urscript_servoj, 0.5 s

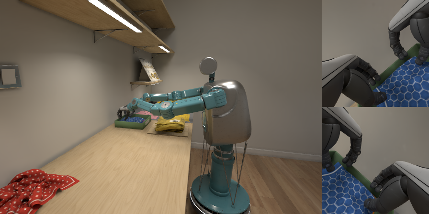R joints 89 5 -67 41 43 -38 34, 807 -39 843, 29 19 -94, 93 17 33, 27, tips 15 26 124, 21 68 125, 5 68 125. L joints 86 9 -62 47 39 -41 34, 804 65 843, 30 -19 -94, -94 14 -32, 27, tips 15 -26 124, 21 -68 125, 4 -68 125. Torso joints 169. Base. Camera 235 1217 1220, 21 -95 -22, -98 -22 1
servoj([1.5604, 0.0828, -1.1724, 0.7185, 0.7544, -0.6599, 0.5901]) # right
rq_move(184) # right
set_thumb([0.015, 0.026, 0.124]) # right
set_index([0.021, 0.068, 0.125]) # right
set_middle([0.005, 0.068, 0.125]) # right
servoj([1.5097, 0.1551, -1.0846, 0.8279, 0.6834, -0.7166, 0.6000]) # left
rq_move(183) # left
set_thumb([0.015, -0.026, 0.124]) # left
set_index([0.021, -0.068, 0.125]) # left
set_middle([0.004, -0.068, 0.125]) # left
set_torso([0.169])
set_base([0.000, 0.000, 0.0000])

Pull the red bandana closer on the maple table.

servoj([1.5820, 0.1529, -1.1577, 0.8886, 0.7223, -0.7672, 0.6608]) # right
servoj([1.5506, 0.2122, -1.1084, 0.9599, 0.6896, -0.8057, 0.6624]) # left
